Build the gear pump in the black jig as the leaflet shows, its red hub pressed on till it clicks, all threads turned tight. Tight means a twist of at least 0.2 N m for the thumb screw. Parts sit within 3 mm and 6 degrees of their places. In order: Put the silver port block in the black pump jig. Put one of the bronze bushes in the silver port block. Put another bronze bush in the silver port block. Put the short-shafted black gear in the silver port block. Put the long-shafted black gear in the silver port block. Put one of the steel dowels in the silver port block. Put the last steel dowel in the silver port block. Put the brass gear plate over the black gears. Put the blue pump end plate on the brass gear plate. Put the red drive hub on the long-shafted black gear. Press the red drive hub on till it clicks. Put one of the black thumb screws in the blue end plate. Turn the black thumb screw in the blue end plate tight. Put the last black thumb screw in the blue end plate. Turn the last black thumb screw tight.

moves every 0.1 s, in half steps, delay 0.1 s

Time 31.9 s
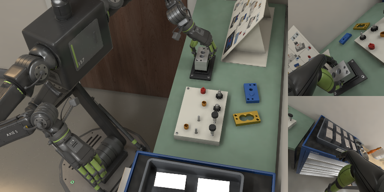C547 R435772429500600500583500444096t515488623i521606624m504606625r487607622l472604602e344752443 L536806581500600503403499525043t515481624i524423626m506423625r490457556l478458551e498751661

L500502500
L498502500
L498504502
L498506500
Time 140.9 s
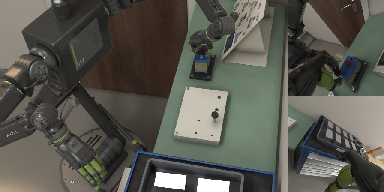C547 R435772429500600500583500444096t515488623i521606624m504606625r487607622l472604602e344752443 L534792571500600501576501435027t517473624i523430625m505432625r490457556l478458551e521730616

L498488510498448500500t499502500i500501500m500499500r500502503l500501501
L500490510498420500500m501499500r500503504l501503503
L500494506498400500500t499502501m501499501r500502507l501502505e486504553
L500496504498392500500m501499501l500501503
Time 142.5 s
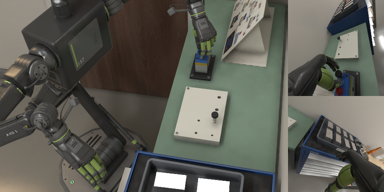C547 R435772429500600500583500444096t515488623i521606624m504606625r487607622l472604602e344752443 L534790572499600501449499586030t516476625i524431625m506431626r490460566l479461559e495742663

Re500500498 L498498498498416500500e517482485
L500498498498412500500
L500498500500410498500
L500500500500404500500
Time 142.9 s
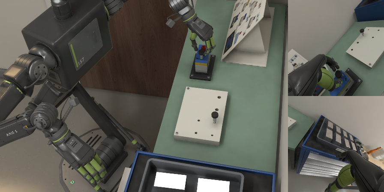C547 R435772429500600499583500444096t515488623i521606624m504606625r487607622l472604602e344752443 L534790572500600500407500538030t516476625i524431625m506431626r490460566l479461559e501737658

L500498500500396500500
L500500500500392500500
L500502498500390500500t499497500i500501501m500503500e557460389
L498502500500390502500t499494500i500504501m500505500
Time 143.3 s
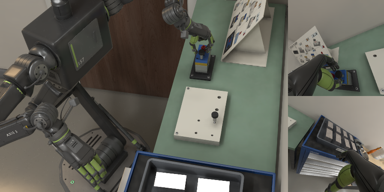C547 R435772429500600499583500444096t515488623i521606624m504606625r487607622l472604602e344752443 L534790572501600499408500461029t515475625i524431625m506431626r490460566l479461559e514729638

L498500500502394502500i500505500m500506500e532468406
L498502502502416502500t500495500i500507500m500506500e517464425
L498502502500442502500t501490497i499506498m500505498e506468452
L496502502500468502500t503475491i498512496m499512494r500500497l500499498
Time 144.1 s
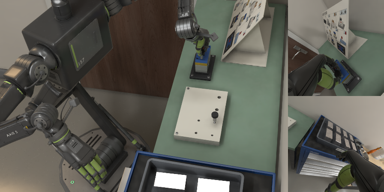C547 R435772429500600500583500444096t515488623i521606624m504606625r487607622l472604602e344752443 L534790571501600500453501412017t515469624i524437625m506437625r490460562l479461556e518722621

L498498502500518502500r500500497l500500498
L500498502500542502500t503476491i498512496r500500497l500500498
L500500502500572502500t502477491l500500498
L500500504500594500500e475506571
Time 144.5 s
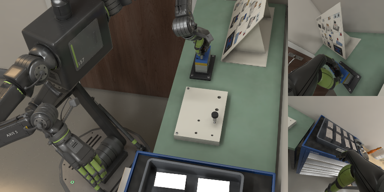C547 R435772429500600500583500444096t515488623i521606624m504606625r487607622l472604602e344752443 L534791571499600501429500430017t515469624i524437625m506437625r490460559l479460553e517722627

L500500504500606500500r500499498l500499498
L498500502500610500500t503473489i497513495m500513494
L498500502500608498500t503470487i497515494m500514493
L498500504498606498500t504468486i497516494m499516493r499499499l500499499
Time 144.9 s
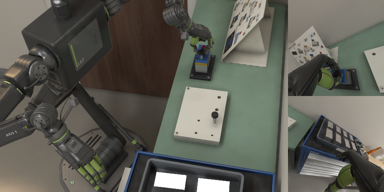C547 R435772429500600500583500444096t515488623i521606624m504606625r487607622l472604602e344752443 L534791572499600501400499502017t515469624i524437625m506437625r491459557l479459551e508730648

L498500504500602500500
L498500504500594500500t504468485r499498499
L500500502500588500500t503469486
L500500504500584500500
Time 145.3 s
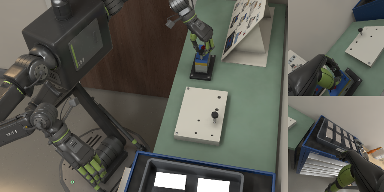C547 R435772429500600500583500444096t515488623i521606624m504606625r487607622l472604602e344752443 L533791572500600501426499568016t515468624i523437625m505437625r490457556l478459551e497740662

L500500504500582500500
L502500502500582500500t502471487i498516494m501514493
L502500502500582502500
L502500502500582502500t502472488
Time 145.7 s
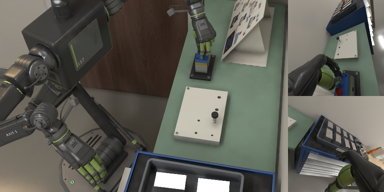C547 R435772429500600500583500444096t515488623i521606624m504606625r487607622l472604602e344752443 L534791572500600501479499598016t515468624i524437625m506437625r490457556l478459551e497741662

L500500502500586502500i497515495
L500500502500594502500t502473489
L500500500502602502500e555466433
L500500500502608502500
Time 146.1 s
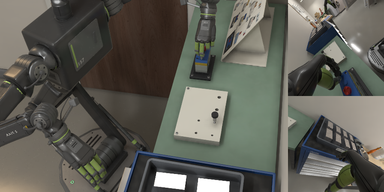C547 R435772429500600499583500444096t515488623i521606624m504606625r487607622l472604602e344752443 L534791572501600500554499584017t515468624i523437625m506436625r490457556l478459551e506736652

L500500500502610502500
L500500500502612502500e552484408
L498500500502612500500
L498500500502610500500e536484410
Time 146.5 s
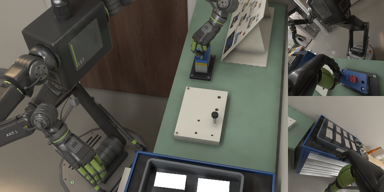C547 R435772429500600500583500444096t515488623i521606624m504606625r487607622l472604602e344752443 L534791572501600500596500527017t515468624i523437625m506436625r490457556l478459551e516732634

L498500502502608500500
L498500502504604500500e519488431
L498500502504590500500
L498500502504570500500
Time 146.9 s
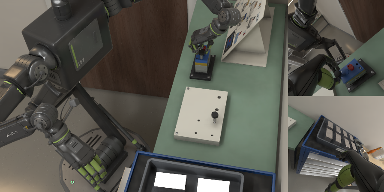C547 R435772429500600500583500444096t515488623i521606624m504606625r487607622l472604602e344752443 L535791572500600500586500449017t515469624i523437625m506437625r490457556l478459551e520730620

L496500502502546502500t500485495i499508497m500507497
L496500502502524502500t500499500i500501500m500501500
L498498502502498500500t500502500i500498500m500498500
L498496502502470500500t500503500i500495500m500496500e498498506
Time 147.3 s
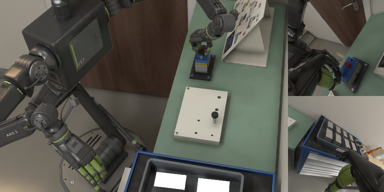C547 R435772429500600500583500444096t515488623i521606624m504606625r487607622l472604602e344752443 L534791572500600501580500441021t514472624i524436625m506435625r490457556l478459551e521730618

L498496502500438500500t500505500i500494500m500494500r500501502l500501501
L498494502500410500500t501505500m500496500r501503503l501502505e490504542
L498494504498394500500t501503500i500498500r500502506l500501504
L498494504498388500500r500501504l500501503e475508575
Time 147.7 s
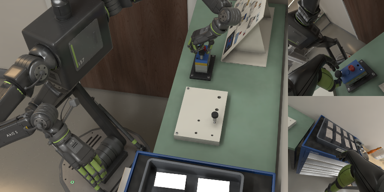C547 R435772429500600500583500444096t515488623i521606624m504606625r487607622l472604602e344752443 L534790572500600501600500494030t515476624i524431625m506431625r490460559l478460554e519731627

L498496504498388500500l500500503
L498496502498388500500r500500502
L498496500498388500500r500500502l500499503e452512588
L498496500498388500500r500500502l501500502
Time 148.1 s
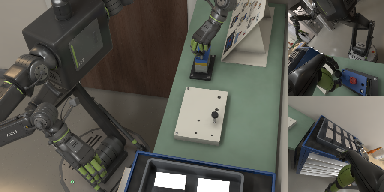C547 R435772429500600500583500444096t515488623i521606624m504606625r487607622l472604602e344752443 L534790572500600501563499578031t515476624i524431625m506431625r490460563l478460558e510733645

L496498500498392500500t500499500r500500502
L496498502498398500500r500500502
L496496500498402500500r500500502l500501501
L496496500498410500500
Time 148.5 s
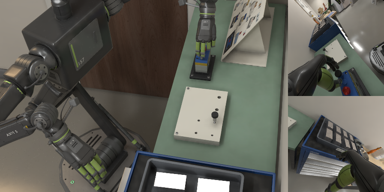C547 R435772429500600500583500444096t515488623i521606624m504606625r487607622l472604602e344752443 L534790572499600501493499600030t515475624i524431625m506431625r490460566l479461559e499739660

L496498498498416500500
L498498498500416500500
L498498500500416500500
L500498500498416498500
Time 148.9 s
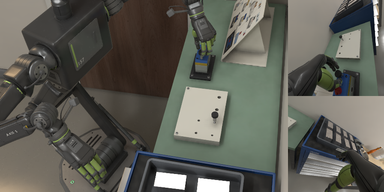C547 R435772429500600500583500444096t515488623i521606624m504606625r487607622l472604602e344752443 L533790572499600501442499582030t515475624i524431625m506431625r490460566l478461560e495742663

L500498498500414498500
L500498498500410500500e542464456
L500498498500404502500
L502498500500396500500
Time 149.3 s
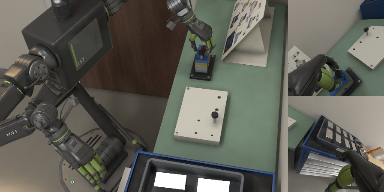C547 R435772429500600499583500444096t515488623i521606624m504606625r487607622l472604602e344752443 L534790572499600500404499528030t515475624i524431625m506431625r490460566l478461560e503736655

L502500500502392500500e567448397
L502500500502390502500
L500500500502390502500t500496500i500504500m501504500e549464392
L500502500502392502500e538476400
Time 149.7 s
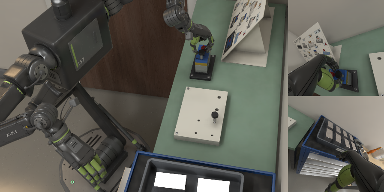C547 R435772429500600500583500444096t515488623i521606624m504606625r487607622l472604602e344752443 L534790571500600500419500441026t515473624i524433625m506433625r490460566l478461560e515727634

L500502502502406502500i500504500m500504500e522472419
L498502502502432502500t500497500i500504500m500504500
L498500502502458500500i500504500m499500500
L498500502500480500500t500501500i500502500m500501500
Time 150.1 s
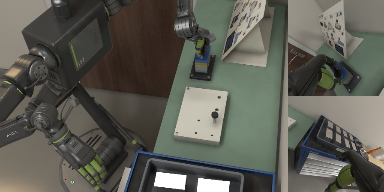C547 R435772429500600500583500444096t515488623i521606624m504606625r487607622l472604602e344752443 L534791571500600501451501413021t515471624i524436625m506434625r490460566l478461560e518723622

Lt501489497i499504499m500506498r500500499l501499499
L500500502500500502500t503475491i498511496m500513495r500500497l501500497
Lt503472489i498513495m499514494l501500497
Lt504472489i498513495m499514494r500500497l501500497
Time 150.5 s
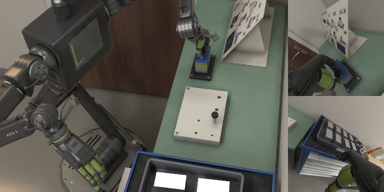C547 R435772429500600500583500444096t515488623i521606624m504606625r487607622l472604602e344752443 L534791571499600501453500412017t515469623i524438625m506436625r490460564l479461557e519724621

L498498502500510500500t504472489i498514495m499515494r500500497l501500497
L498498504500532500500t504471488r500500497
L498498504500560500500m500515493r500500497l500500498e488496537
L498500502498586500500t503470487i497515495r500499497l500500498
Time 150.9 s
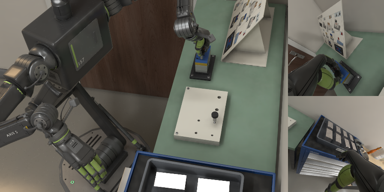C547 R435772429500600500583500444096t515488623i521606624m504606625r487607622l472604602e344752443 L534791572499600501434500425017t516469624i524438625m506437625r490460560l479461554e517723625

L498500502498602500500t503468486i497516494m500515493l500499498
L498500504498610498500t503466485i497517494m499517492r500499498e456526600
L498500504500610498500t503465484i497518493l500499499
L498500502500606498500t502466484r500499498l500499499
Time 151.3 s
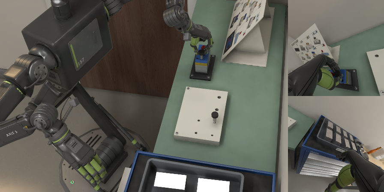C547 R435772429500600500583500444096t515488623i521606624m504606625r487607622l472604602e344752443 L534791572499600501400499495016t517469624i523437625m506437625r490459557l479460552e509729646

L498500504500602500500t502468486i498517494m499516493
L498500504500596500500t501469487i499516494r499499499l500499499
L498500504498592500500t501470487m500515493r499498499
L500500504498586500500t501471488
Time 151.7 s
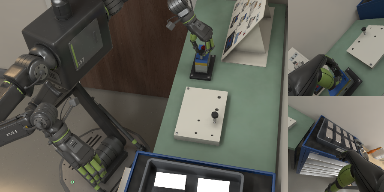C547 R435772429500600500583500444096t515488623i521606624m504606625r487607622l472604602e344752443 L533791572500600501422499563016t516468624i524437625m505437625r490458556l478459551e498740662

L500500502500582500500t501472489i497515495m500514494
L500500502500582502500t500473489i497514495
L500500502500582502500t500474489
L500500502500582500500t500474490m500513494
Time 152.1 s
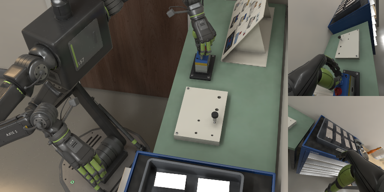C547 R435772429500600500583500444096t515488623i521606624m504606625r487607622l472604602e344752443 L534791572500600501473499596016t516469624i524437625m505437625r490457556l478458551e496741663

L500500502500584502500i498514495
L502500502500594502500
L500500502500602502500
L500500502500608500500
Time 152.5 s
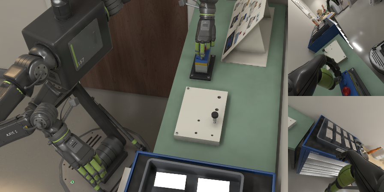C547 R435772429500600500583500444096t515488623i521606624m504606625r487607622l472604602e344752443 L534791572500600501540499592016t516469624i524437625m506436625r490457556l478458551e505737654

L500500500500610500500
L500500500502610500500e554480409
L498500500502610500500
L498500500502610500500e538482410
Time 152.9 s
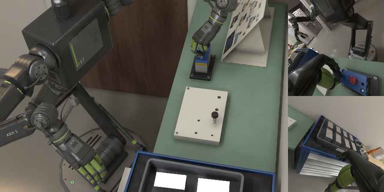C547 R435772429500600499583500444096t515488623i521606624m504606625r487607622l472604602e344752443 L534791572500600500597500523017t516469624i524438625m506437625r490457556l478458551e516734636

L498500502502610500500
L498500502502606500500e521482427
L498500502502594500500
L498500502502574500500t500473489
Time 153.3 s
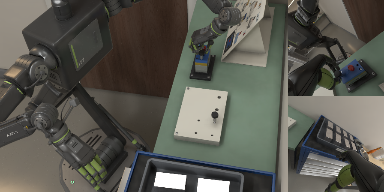C547 R435772429500600500583500444096t515488623i521606624m504606625r487607622l472604602e344752443 L535791572500600500591500458017t516469624i524438625m506437625r490457556l478458551e520730621

L496500502502552500500t500482494i498509497m500509497
L496500502502530500500t500496499i500502499m500502499
L498500502500508500500t500501500i500498500m500498500
L498498502500478500500t500503500i500496500m500496500
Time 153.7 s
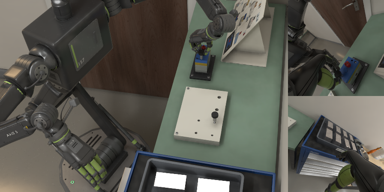C547 R435772429500600500583500444096t515488623i521606624m504606625r487607622l472604602e344752443 L534791572499600500578501437019t516471624i524437625m506436625r490457556l478458551e521730618

L498496504500446500500t500505500i500495500m500494500r500501501l500500501e497498516
L500494504500416500500t499505500i500495500m500496500r500502504l500501504
L500492502500398498500l500501503
L500496504500390500500t499501500r500501506l501502505e479508569
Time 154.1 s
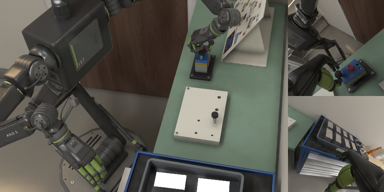C547 R435772429500600500583500444096t515488623i521606624m504606625r487607622l472604602e344752443 L534790572500600501599500488030t515476624i524431625m506431625r490459559l478459554e519731626

L498498504498388500500l500500503
L498496502498388500500t500499500r500501504l500500503
L498496502498388500500r500501503e452512590
L498498502498388500500r500500502l501500501
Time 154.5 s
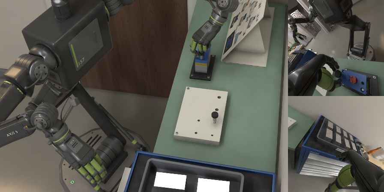C547 R435772429500600500583500444096t515488623i521606624m504606625r487607622l472604602e344752443 L534790572500600502575499566030t515476624i524431625m506431625r490460564l478460558e511733644

L496498500498388500500r500500502l501500501
L496496500498394498500
L498496500498402498500l500501501
L498496500498408498500i499500500
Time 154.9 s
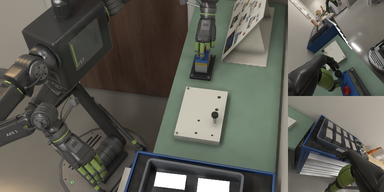C547 R435772429500600500583500444096t515488623i521606624m504606625r487607622l472604602e344752443 L534790572500600501507499600030t515476624i524431625m506431625r490460566l479460559e500739659

L498498498498414500500
L496498498498416500500
L496498500500416500500
L498498500500416500500
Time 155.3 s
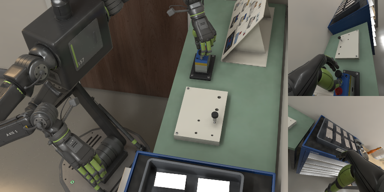C547 R435772429500600500583500444096t515488623i521606624m504606625r487607622l472604602e344752443 L533790572499600501446499584030t515476624i523430625m506431625r490460566l478461559e495742664

L500498498500416500500
L502498498500412500500e536470464
L502500498500408500500
L502498498500400500500
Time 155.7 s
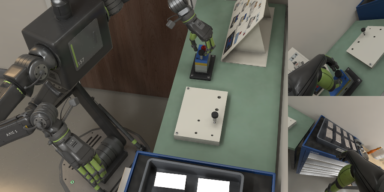C547 R435772429500600499583500444096t515488623i521606624m504606625r487607622l472604602e344752443 L534790572499600500406499534030t515476624i523430625m506431625r490460566l478461559e502737657

L500500500500392500500e568450401
L502498500502388500500
L502500500502388502500t500496500i500504500m500504500e553460389
L500502500502392502500i500509500
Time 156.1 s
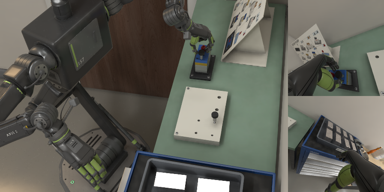C547 R435772429500600500583500444096t515488623i521606624m504606625r487607622l472604602e344752443 L534790571499600499411499455028t515475624i523431625m506431625r490460566l478461559e515728636

L500500502504400502500t500496500i500503500m500504500e528474411
L498502502502424502500t500496500i500504500m500504500e513468433
L498500502502450502500t500501500i500499500m500505500e504468458
L498500502500474502500t501493498i500503499m500503498r500500499
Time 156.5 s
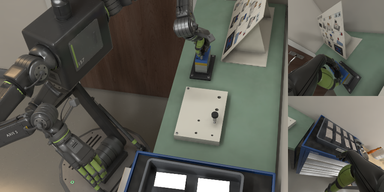C547 R435772429500600500583500444096t515488623i521606624m504606625r487607622l472604602e344752443 L534791571499600501452500412021t515472624i524436625m506435626r490460566l478461559e518722622

Lt503477492i499510497m500510495r500500497l501500498
Lt505464484i498517493m499517491
Lt505462482i497518493m499519491r500500497l501499497
L498498504500504500500t503469487i497514495m499516493r500500497
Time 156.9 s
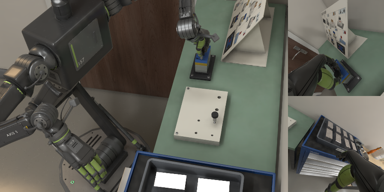C547 R435772429500600500583500444096t515488623i521606624m504606625r487607622l472604602e344752443 L534791571499600501453500412016t516468623i524439624m506436625r490460563l479461557e518722621

L498498504500526500500t502475490i497512496m499514494r500500497l501499498
L496498504500550500500r500500497l500500498
L496498504500578498500t502471487i498514495m500516493r500500497l500500498e482500555
L496500506498600498500t502467485i498517494m500517492l500500498
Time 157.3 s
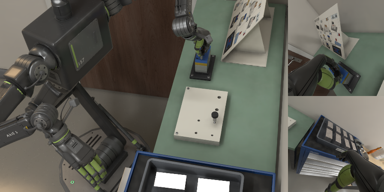C547 R435772429500600500583500444096t515488623i521606624m504606625r487607622l472604602e344752443 L534791571499600501425500433016t516469624i523438625m505436624r490460560l479460554e516722627

L496500504500610500500t503463482i498518493m500519491r500499497l500499498
L498500504500610500500t503464482l500499498
L498500506500608498500t502465483m500518491
L498500506500606498500t502467485i496515494m500517492r500499499l500499499
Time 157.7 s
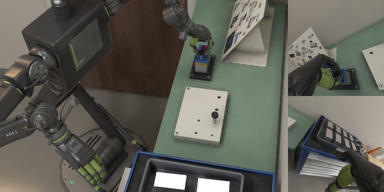C547 R435772429500600500583500444096t515488623i521606624m504606625r487607622l472604602e344752443 L533791571499600501400499508015t516468623i525439624m506436624r490459557l478459552e507731649

L500500506500600498500t501469486r500498499
L500500506498594500500t501470487i496514495m499516493
L502500506498588500500t501471487
L502500506498584498500t501471488i498514495r499499500
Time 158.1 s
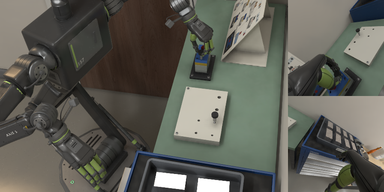C547 R435772429500600500583500444096t515488623i521606624m504606625r487607622l472604602e344752443 L533791572499600501435499576016t516468623i523438625m505436625r490458556l478458551e497741662

L504500504500584498500t500472488m500515493
L504500504500582500500
L504500504498582500500
L504500504498584500500
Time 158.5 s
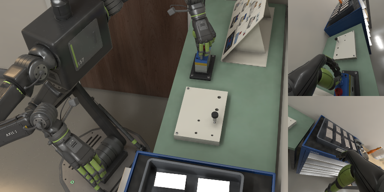C547 R435772429500600500583500444096t515488623i521606624m504606625r487607622l472604602e344752443 L533791572499600501483499599016t516468623i524438625m506436625r490457556l478458551e497741662

L504500502500588500500
L504498502500592500500e548466446
L504498500500600500500
L504498500500606498500
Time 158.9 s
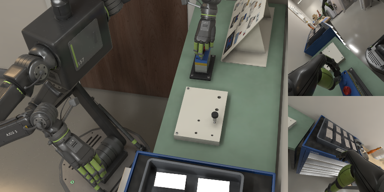C547 R435772429500600499583500444096t515488623i521606624m504606625r487607622l472604602e344752443 L534791572500600501549499587016t515468623i524439625m506436625r489457556l478458551e506735651

L502500500500610500500
L502500498500612500500e550482408
L500500498500612500500
L500500498500610500500e534486412
